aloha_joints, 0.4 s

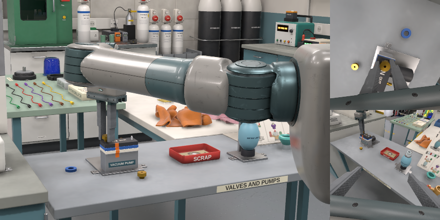R joints 46 28 -19 137 -111 90 15, 535 -60 275, 44 74 -51, 85 -53 -3, 128. L joints 96 62 -99 70 -86 87 149, 643 588 113, 0 0 -100, 63 77 0, 27. Torso joints 655. Base. Camera -1016 413 568, 98 0 -22, 0 -100 2
[1.670, 1.075, -1.724, 1.217, -1.504, 1.524, 2.594, 0.21, 0.807, 0.488, -0.335, 2.395, -1.934, 1.578, 0.270, 1.00, 0.655, 0.000, 0.000, 0.000]

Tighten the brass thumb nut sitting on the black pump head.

[1.667, 1.075, -1.714, 1.217, -1.508, 1.531, 1.577, 0.00, 0.809, 0.487, -0.334, 2.394, -1.933, 1.579, 0.271, 1.00, 0.654, 0.000, 0.000, 0.000]
